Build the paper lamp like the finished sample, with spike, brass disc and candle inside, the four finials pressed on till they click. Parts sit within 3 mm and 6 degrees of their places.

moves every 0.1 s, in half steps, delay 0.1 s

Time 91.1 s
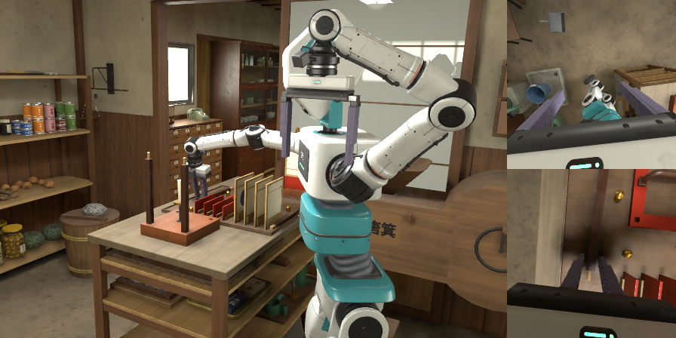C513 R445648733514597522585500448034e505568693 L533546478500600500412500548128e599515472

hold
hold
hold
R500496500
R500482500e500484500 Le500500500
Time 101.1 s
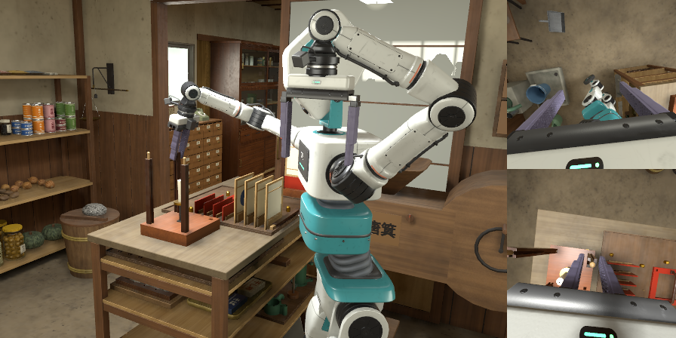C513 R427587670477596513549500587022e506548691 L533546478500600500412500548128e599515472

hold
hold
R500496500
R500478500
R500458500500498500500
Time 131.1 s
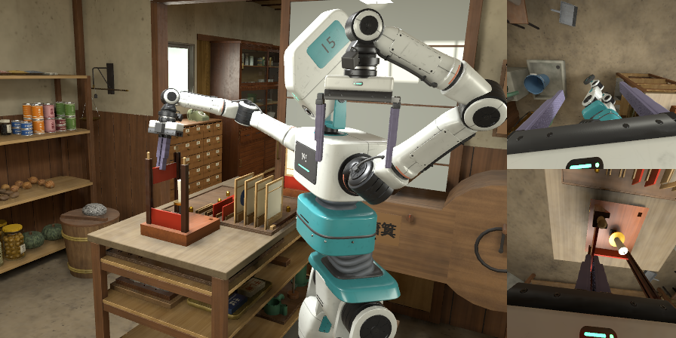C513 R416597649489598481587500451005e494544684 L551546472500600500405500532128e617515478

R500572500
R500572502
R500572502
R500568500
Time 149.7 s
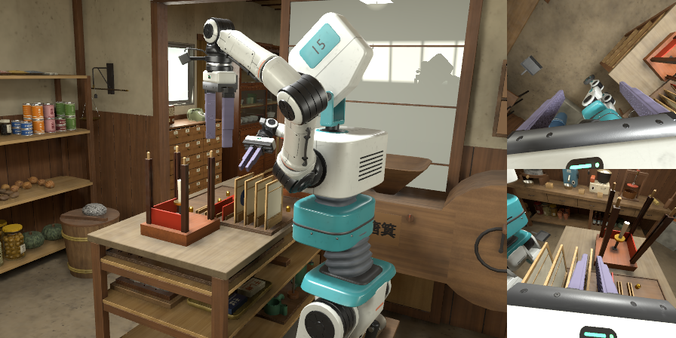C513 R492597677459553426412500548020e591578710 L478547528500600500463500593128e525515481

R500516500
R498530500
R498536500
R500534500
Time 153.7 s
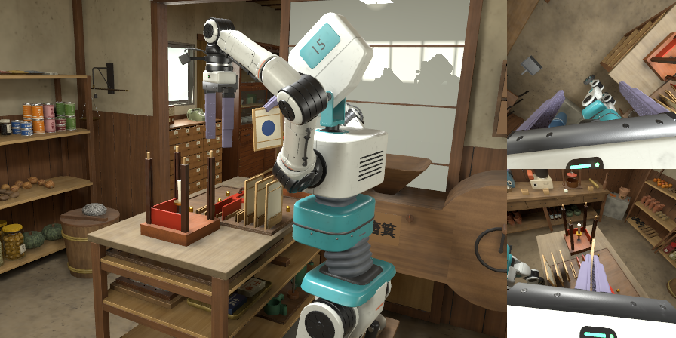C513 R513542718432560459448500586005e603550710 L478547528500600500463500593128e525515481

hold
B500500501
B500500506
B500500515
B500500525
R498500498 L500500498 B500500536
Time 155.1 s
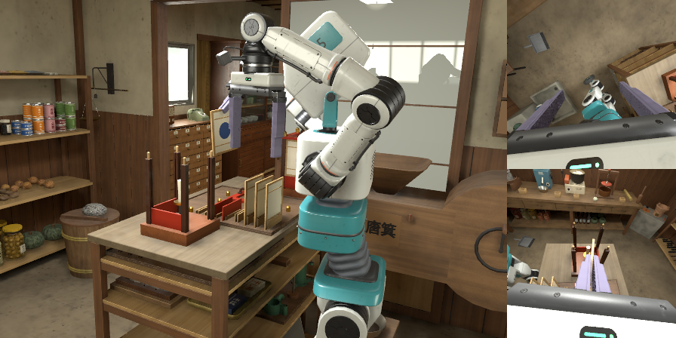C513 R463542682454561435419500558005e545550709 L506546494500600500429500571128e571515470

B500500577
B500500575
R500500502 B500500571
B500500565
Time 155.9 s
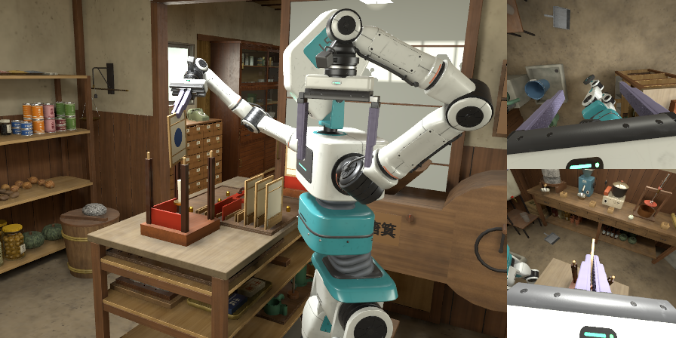C513 R431542629483561422402500521005e498550688 L545546473500600500407500537128e613515477

L498500500 B500500523
R500500504 B500500512
L498500502
hold
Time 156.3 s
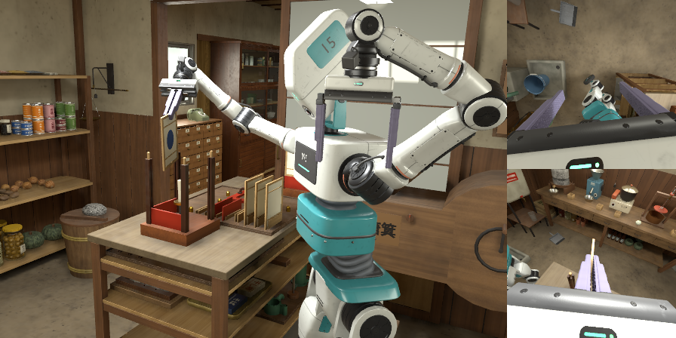C513 R428542621487561421401500516005e493550685 L551547472500600500405500531128e617515478

hold
hold
hold
R493490515500506500500
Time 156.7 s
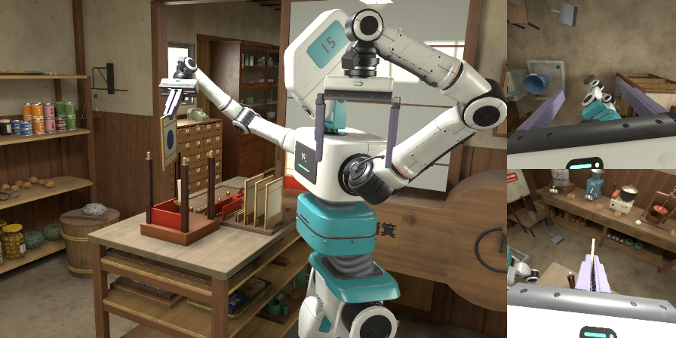C513 R428542621487560421401500516005e493550685 L551547472500600500405500532128e617515478

R487478533498512500500
R479466552496518502500
R473458565496524502500
R467452574496528502500
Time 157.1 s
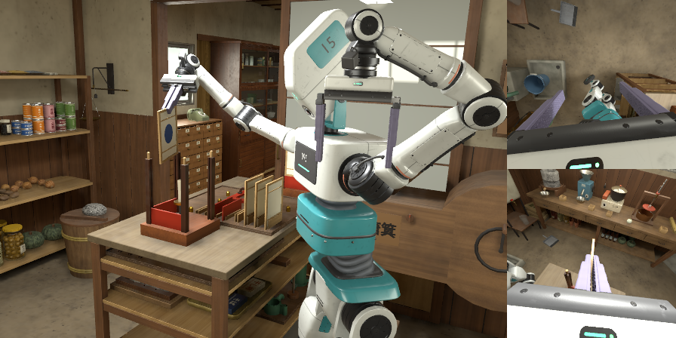C513 R424535631477559422404499528005e495547685 L551547472500600500405500532128e617515478

R468452578494528503500
R470468576492526503500
R473490565492524503500
R480520542494516503500
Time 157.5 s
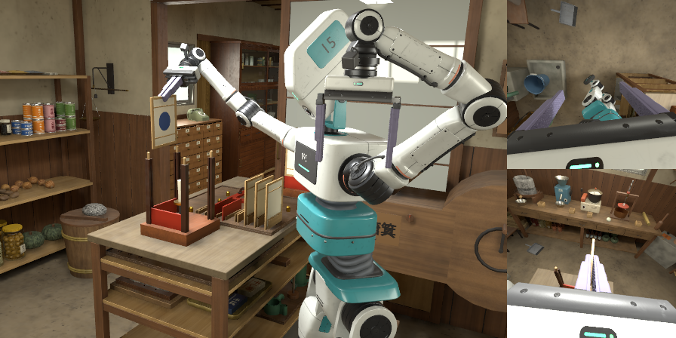C513 R417528647461554426412500547005e497544687 L551547472500600500405500532128e617515478

R492542517e519532532
R498542502
R502530500
R502516500
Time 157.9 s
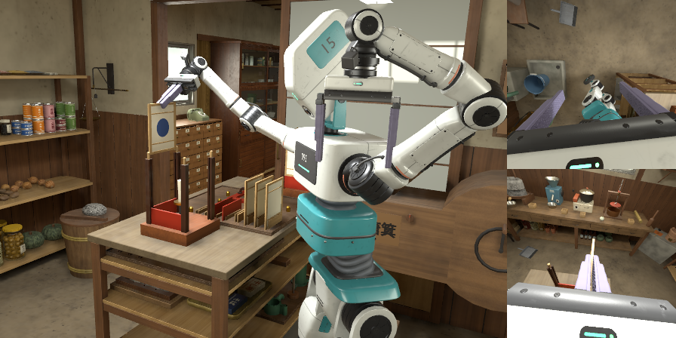C513 R416536650458553426413500549005e501550692 L551547472500600500405500532128e617515478

hold
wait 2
R500500500
R500504500
R500508500
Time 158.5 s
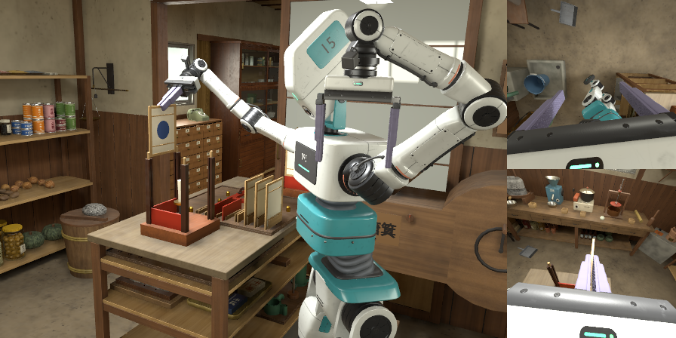C513 R417537650458553426413500549005e501551693 L551547472500600500405500532128e617515478

R500508500
R500510500
R500510500
R500508500
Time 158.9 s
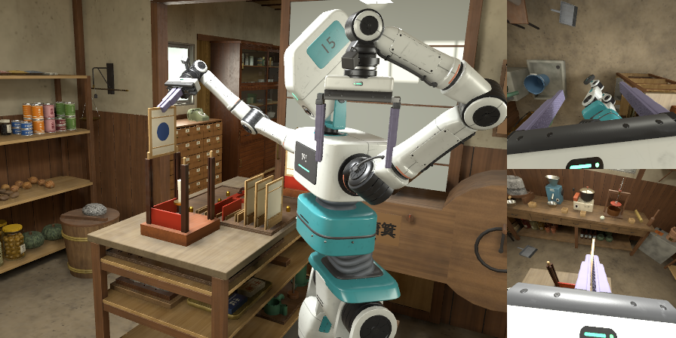C513 R416539650458553426413500549005e502552694 L551547472500600500405500532128e617515478

hold
hold
hold
R500518500
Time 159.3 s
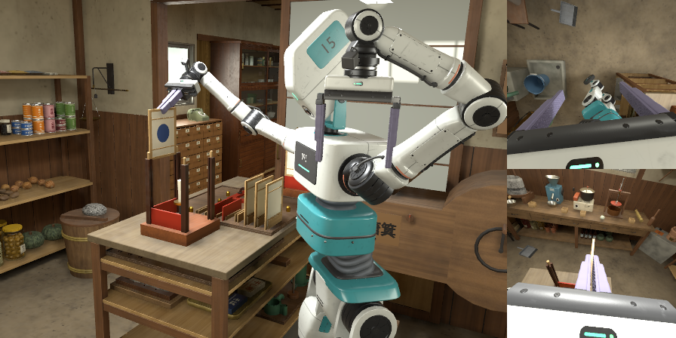C513 R417540650458553426413500549005e502552694 L551547472500600500405500532128e617515478

R500538500
R500556502
R500566502
R500572500
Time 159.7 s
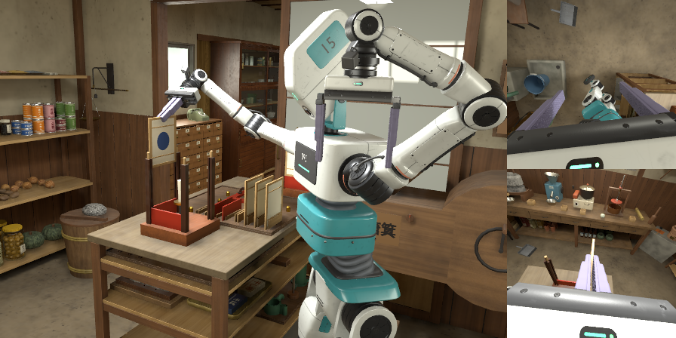C513 R416551650458553426413500549005e506559698 L551547472500600500405500532128e617515478

R500574500
R500574500
R500572500
R500572500e524512514
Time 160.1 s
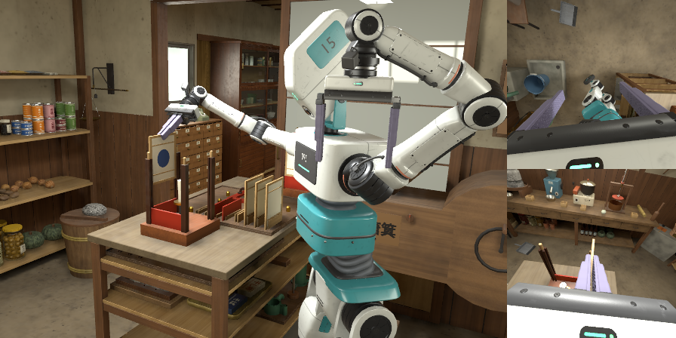C513 R416567649458553426413500549005e512565703 L551547472500600500405500532128e617515478

R502568500e524508514
R502558500
R500548502
R500536502
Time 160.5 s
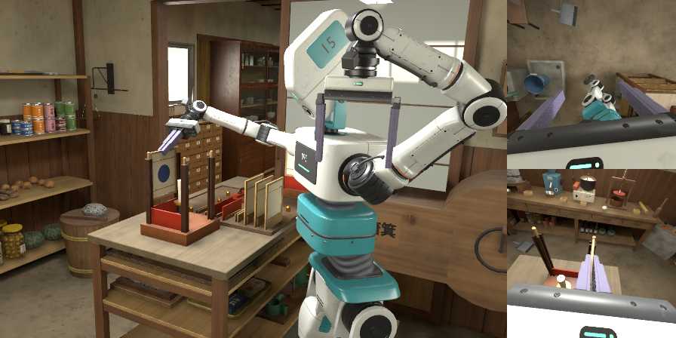C513 R416580650458553426413500549005e516567705 L551547472500600500405500532128e617515478

R500524500
R500512500
hold
hold
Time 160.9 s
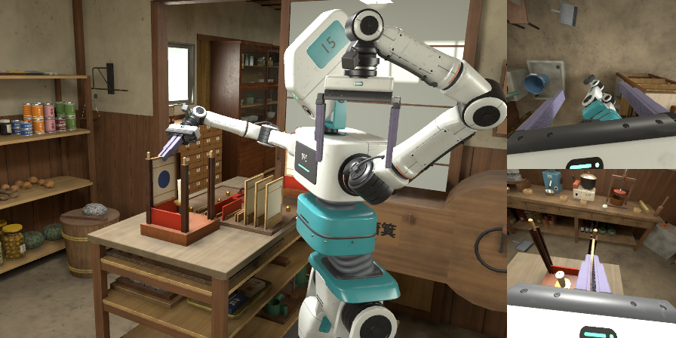C513 R417583650458553426413500549005e517567705 L551547472500600500405500532128e617515478

R500502500500500498515
hold
hold
hold
R500498500
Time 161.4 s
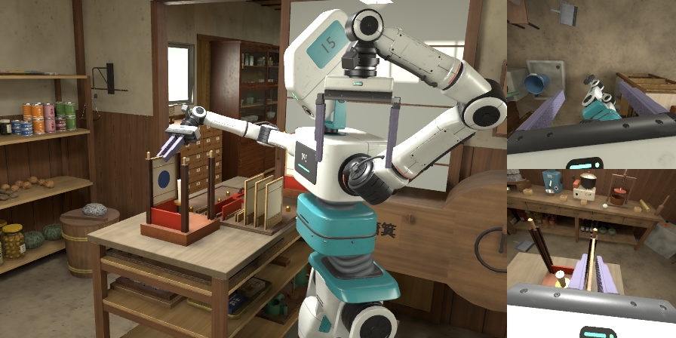C513 R417584650459553426413500549020e517567705 L551547472500600500405500532128e617515478

hold
R500486500
R502464500
R516448498508498499500
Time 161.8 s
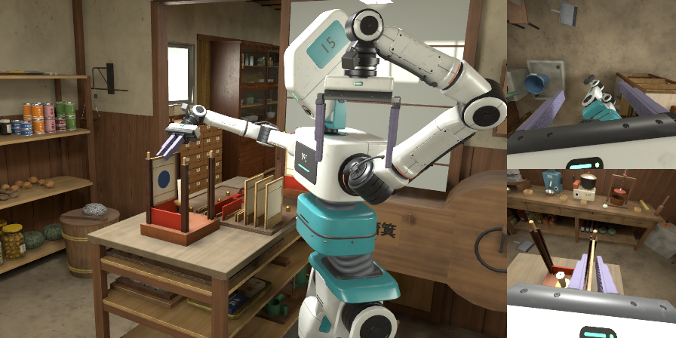C513 R417580650459553426413500549020e516567705 L551547472500600500405500532128e617515478

R538446494520496496500
R555456492527496493500
R562472494531496493500
R558484498529496493500
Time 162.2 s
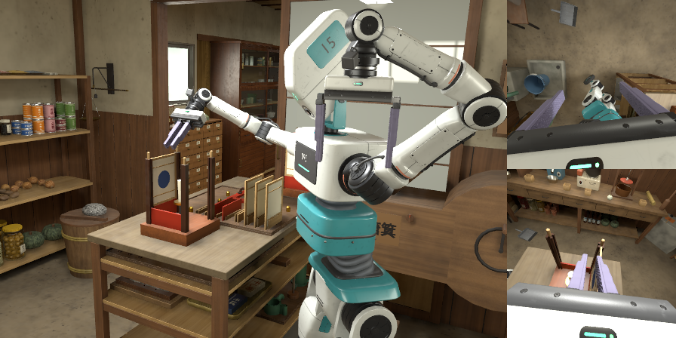C513 R427571648463568436411495546020e516563705 L551547472500600500405500532128e617515478

R552488497525494493500
R542492496519494494500
R532494497516496494500
R522496500510498495500
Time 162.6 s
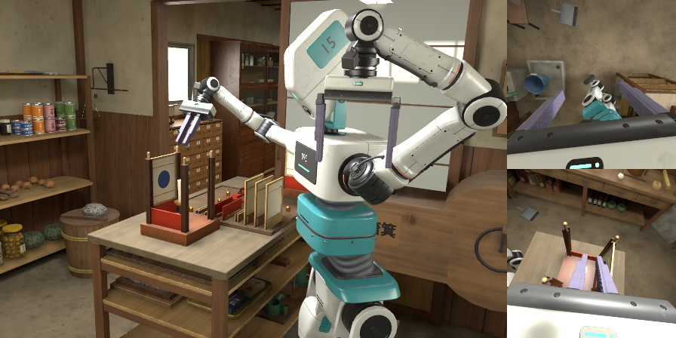C513 R437569648468578447410492542020e515561704 L551547472500600500405500532128e617515478

R510498499504498498500
hold
hold
R500500500500500500500
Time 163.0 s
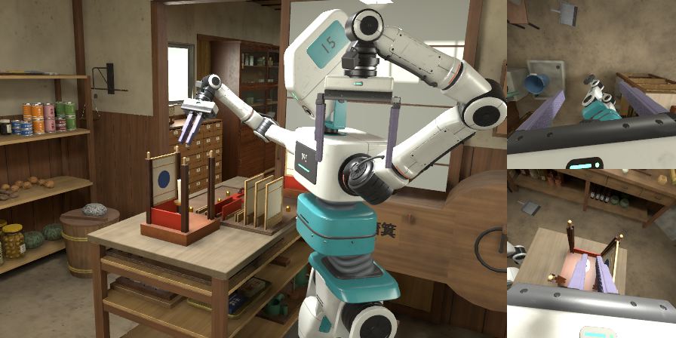C513 R438568648469580448409492541020e514561704 L551547472500600500405500532128e617515478

B500500496
B500500483
B500500466
R500500504 L498500502 B500500451
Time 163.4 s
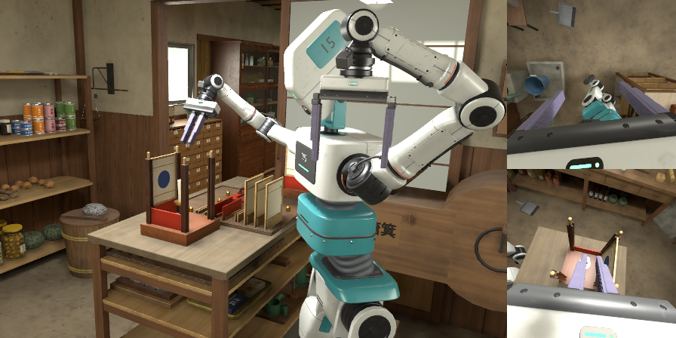C513 R442568655466580450412492546020e521561707 L546547473500600500407500536128e612515476

B500500441
B500500435
R502500500 L498500500 B500500435
B500500441
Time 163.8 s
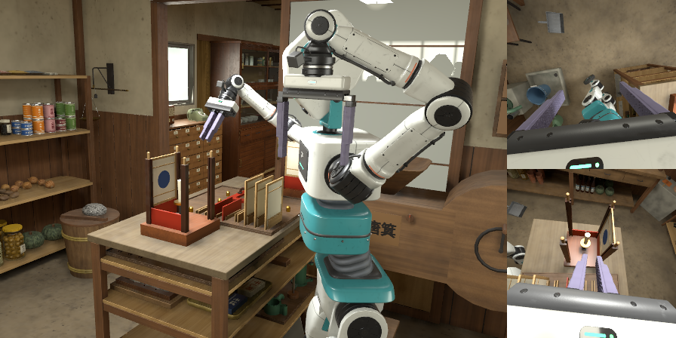C513 R459568679457580457422492562020e546561715 L526547481500600500415500553128e592514471

R500500500 L500500500 B500500452
B500500466
R498500498 L502500498 B500500483
L502500498
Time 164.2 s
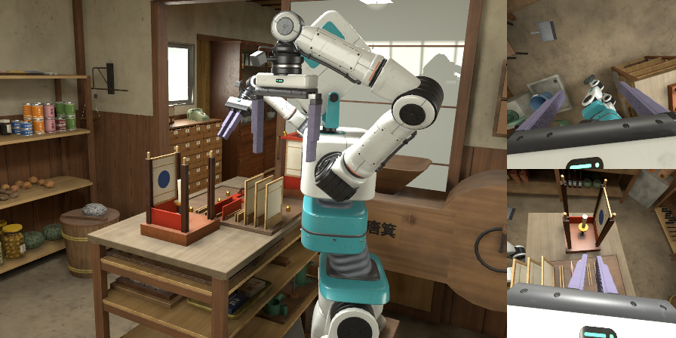C513 R470568691453580462429492570020e561561717 L516547487500600500422500562128e580514470

R498500496
hold
R500500500
hold
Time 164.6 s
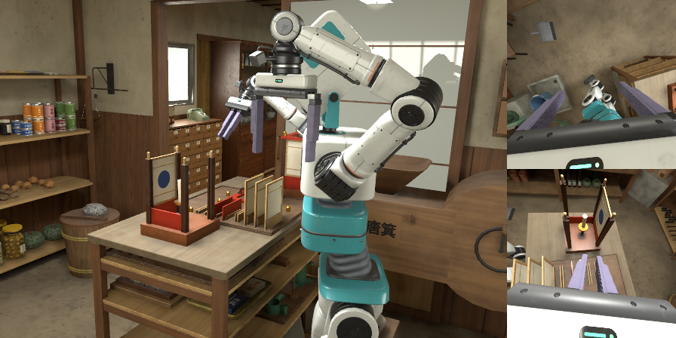C513 R470568690453580462429492570020e561561717 L516547487500600500422500562128e580515470

hold
R500520502508498495500
R502544502515496488500
R502566504520494484500
R504578504524494481500
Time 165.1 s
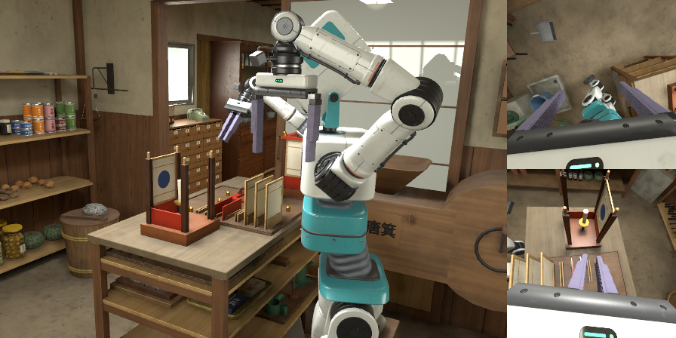C513 R470574691458585467427491568020e559562717 L516547487500600500422500562128e580515470

R505586506526492479500
R505586508528492477500
R505588508528492477500
R505586506528492477500
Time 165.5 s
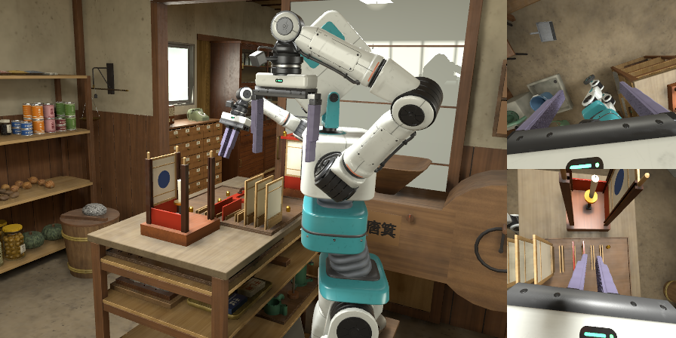C513 R471593692474595483422490561020e553564716 L516547487500600500422500562128e580515470

R507584505526490475500e463506490
R507584505526490475500e465506490
R505580508524492477500
R505574506522492478500
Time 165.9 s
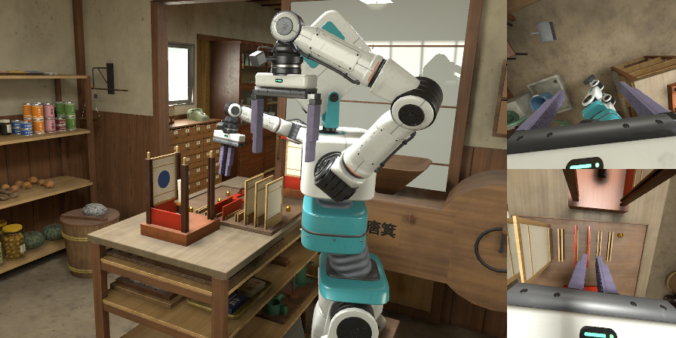C513 R472612693493600502416493554020e545566713 L516547487500600500422500562128e580515470

R505564506520494480500
R502556504516494482500
R502544504513494487500
R502532502511496491500
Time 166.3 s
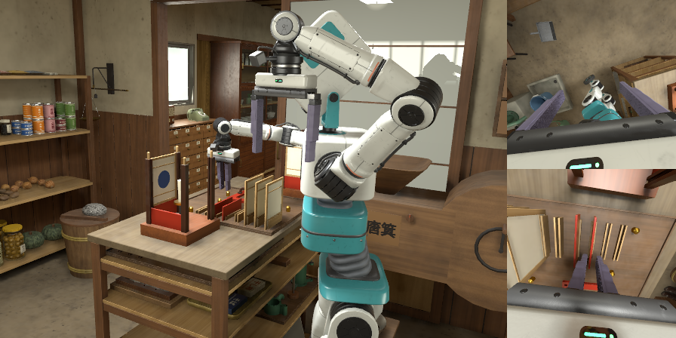C513 R473626694507599515413499549020e538569710 L516547487500600500422500562128e580515470

R502518502
hold
R500498500500500500500
R500498500
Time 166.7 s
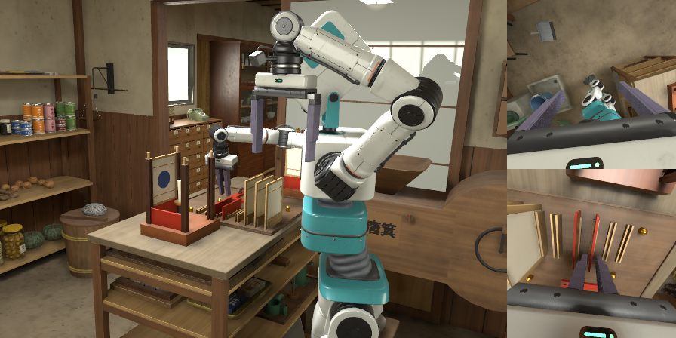C513 R474629695510598519412500548020e536570710 L516547487500600500422500562128e580515470

R500502500
R500514500
R500526500
R500532500
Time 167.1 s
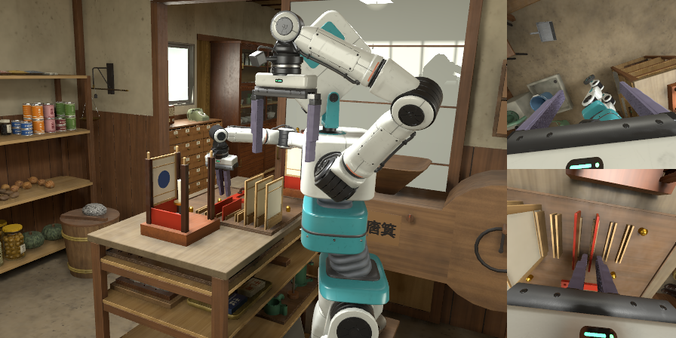C513 R473631695510598519412500548020e536571710 L516547487500600500422500562128e580515470

R500530500
R500524500
R500518500500500500480
R500510500
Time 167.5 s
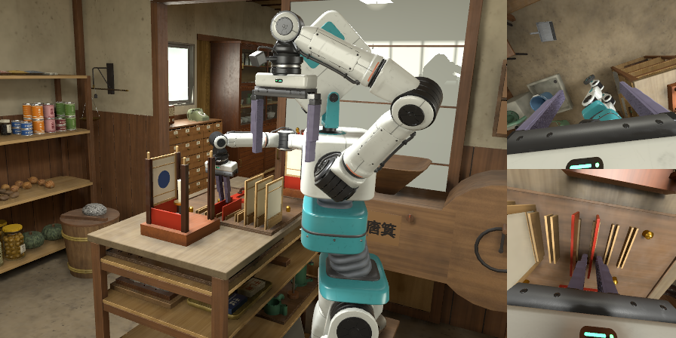C513 R474637695510598519412500548020e536573709 L516547487500600500422500562128e580515470

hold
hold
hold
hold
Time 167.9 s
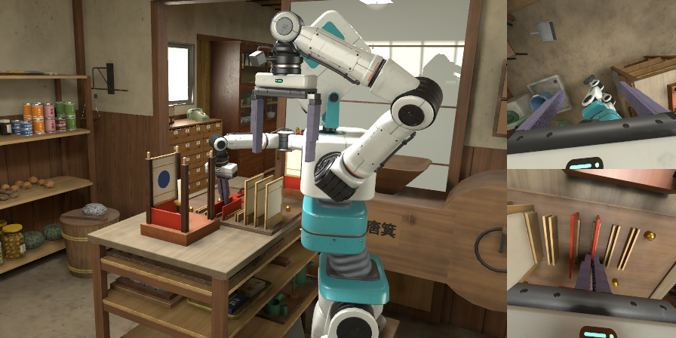C513 R474638695510598519412500548005e536573709 L516547487500600500422500562128e580515470

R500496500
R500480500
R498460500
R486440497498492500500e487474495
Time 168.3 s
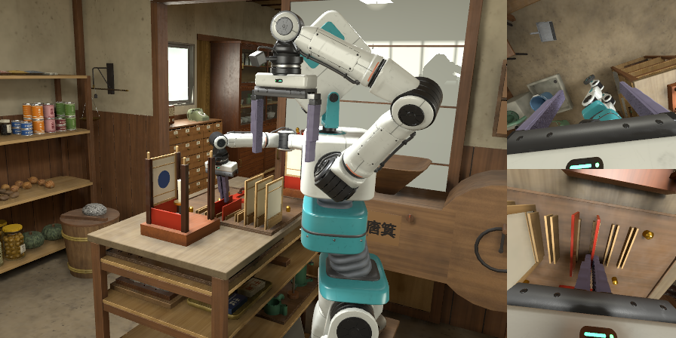C513 R473633695510598519412500548006e536571710 L516547487500600500422500562128e580515470

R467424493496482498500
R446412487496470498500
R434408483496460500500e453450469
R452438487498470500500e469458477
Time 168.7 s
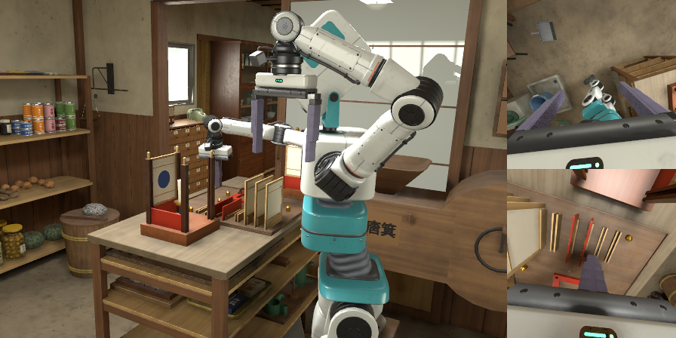C513 R463615692507598517404502528000e528563705 L516547487500600500422500562128e580515470

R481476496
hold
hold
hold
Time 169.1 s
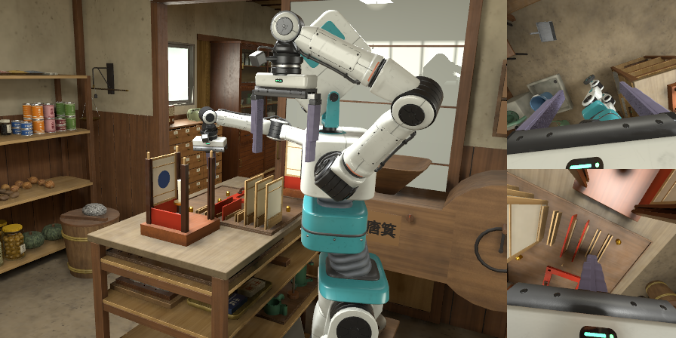C513 R460612692506598518403502523000e526561703 L516547487500600500422500562128e580514470

R502502500500502500520
R512514503500506500500
R523530506502512500500
R533544507502520500500
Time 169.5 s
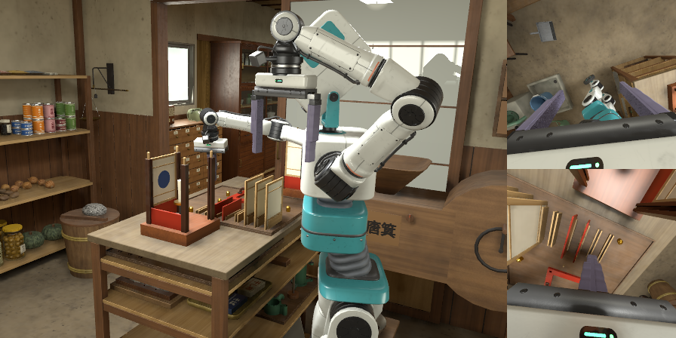C513 R463615692507598518404502528000e528562705 L516547487500600500422500562128e580514470

R539550508502522500500
R537548508502520500500
R533542507502518500500
R527532505502516500500
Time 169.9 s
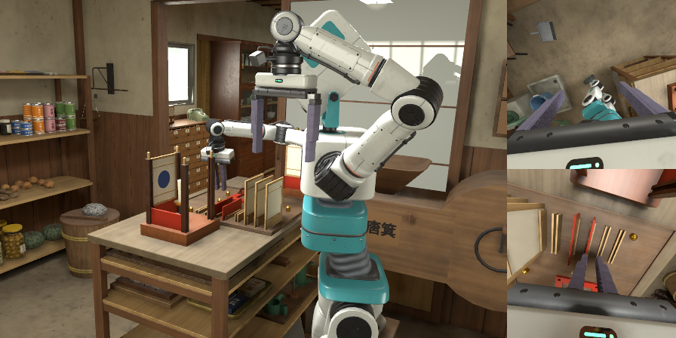C513 R471625694509598518409501542020e534566709 L516547487500600500422500562128e580514470

R521526504502512500500
R510514501502506500500
hold
R500500500
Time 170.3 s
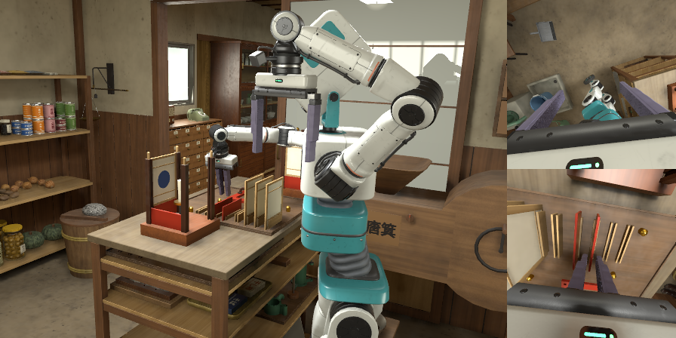C513 R474629694510598519412500547020e536568709 L516547487500600500422500562128e580514470

hold
R500502500
R500514502
R498526502
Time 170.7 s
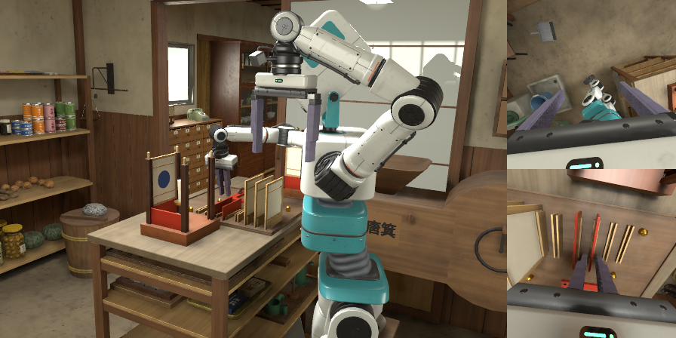C513 R474630695510598519412500547020e536568710 L516547487500600500422500562128e580514470

R498532502
R500530500
R500524500
R500518500500502502480
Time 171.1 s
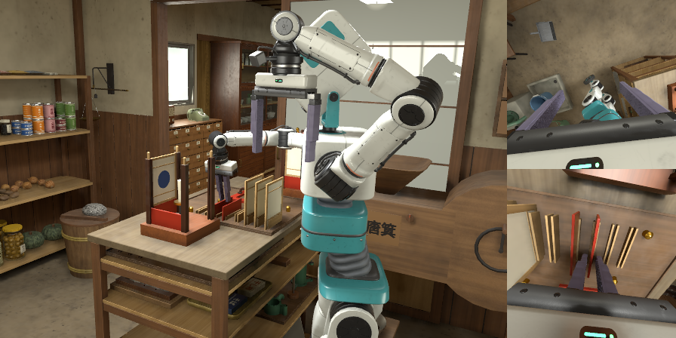C513 R473636695511598519412500547020e536570709 L516547487500600500422500562128e580514470

hold
R500502500500500500500
hold
hold
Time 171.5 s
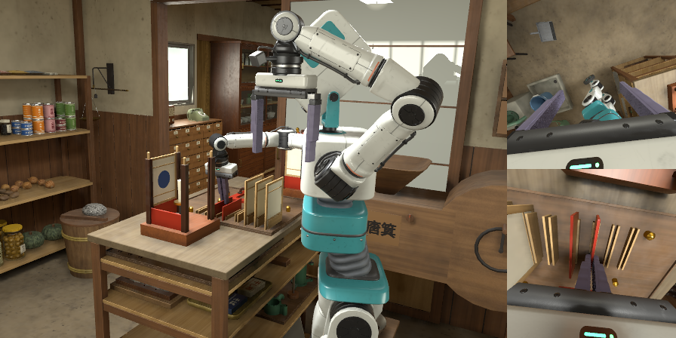C513 R473638695510598519412500548005e536571709 L516547487500600500422500562128e580514470

hold
R500496500
R500480500
R498460498500498500500
R485440495498492500500e487474495
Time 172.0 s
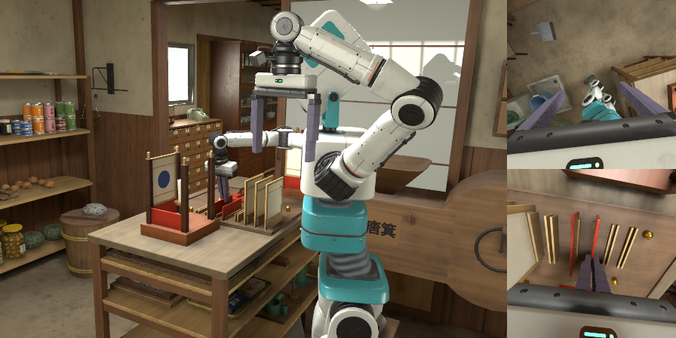C513 R473633695510598519412500547005e536570709 L516547487500600500422500562128e580514470

R467426493498482500500e476466486
R446412487496470500500
R432404483496460500500
R426402480496454500500e448446459
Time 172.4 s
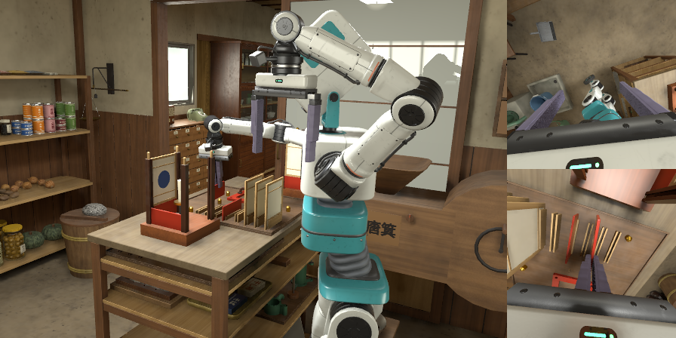C513 R462615692506598518404501528005e528562705 L516547487500600500422500562128e580515470

R423402478496450500500e447440451
R425400474496448502500e448442445
R431402471498446502500e454448440
R441402470498446504500e460448442
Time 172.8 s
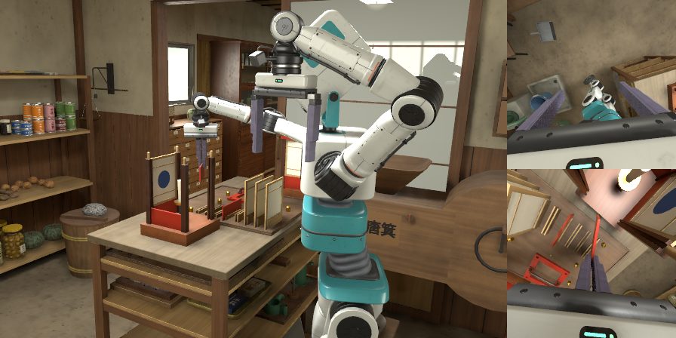C513 R447593686500599516401501489005e516549692 L516547487500600500422500562128e580515470

R452404465498446504500e470448443
R470404459500446504500
R485406453502446504500e492446457
R493408450502446504500e502444462
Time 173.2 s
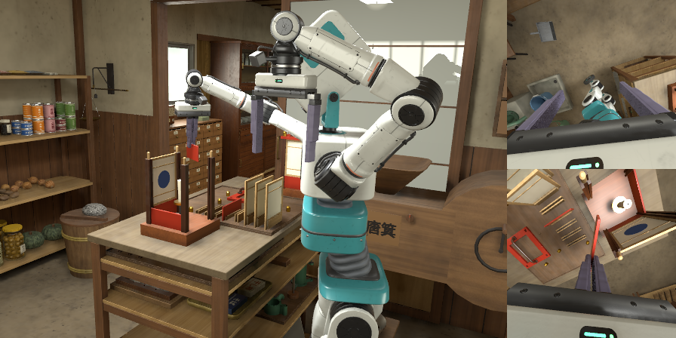C513 R439572677491599513413499450005e512538681 L516547487500600500422500562128e580514470

R499416450504446504500e504450465
R505430451504450504500e511456475
R509448453504454502500e514466484
R510482461504460502500e517482506
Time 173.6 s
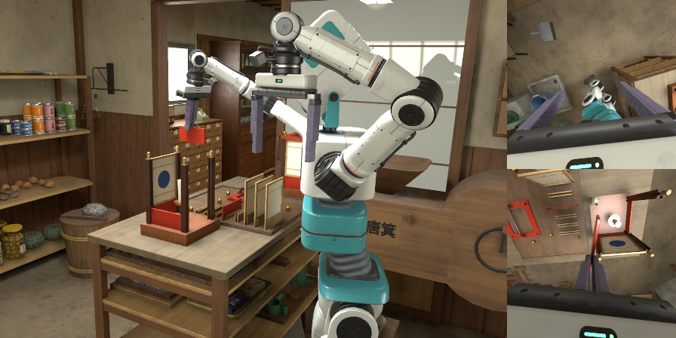C513 R440556667484598512438500421005e514528675 L516547487500600500422500562128e580515470

R509516467502470502500e519496524
R506542481500482502500e516512535
R503550494
R502544500
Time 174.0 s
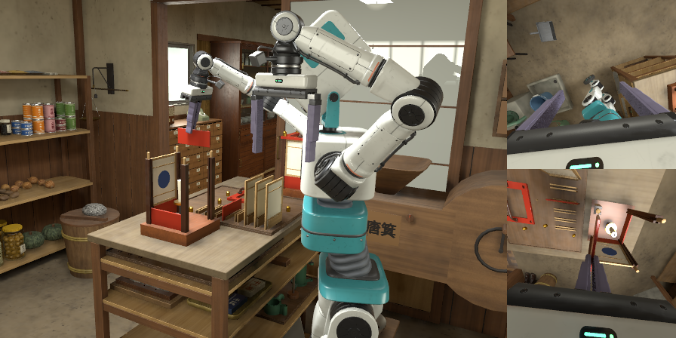C513 R442563662481597511451500413005e517529681 L516547487500600500422500562128e580515470

R500532500
R500516500
R500506500
R500500500
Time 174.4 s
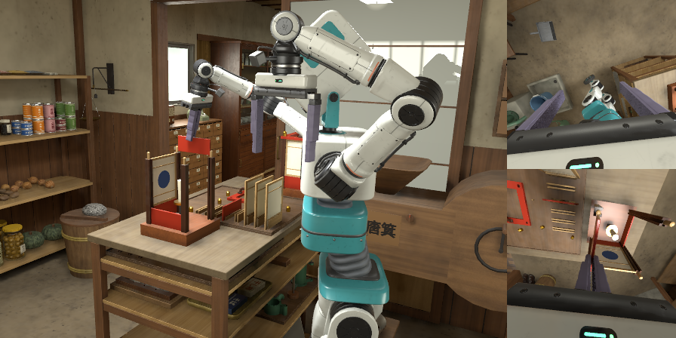C513 R442567662481598511451500413005e517532683 L516547487500600500422500562128e580515470

hold
R500500500
R500504500
R498508500
R498510500498500498500
R500510500
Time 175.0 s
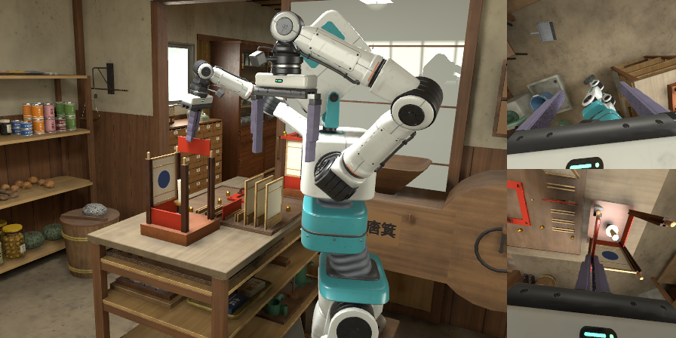C513 R441569662481598511451500413005e517532684 L516547487500600500422500562128e580515470

R500508500500500500500
R500508500
R500506500
hold
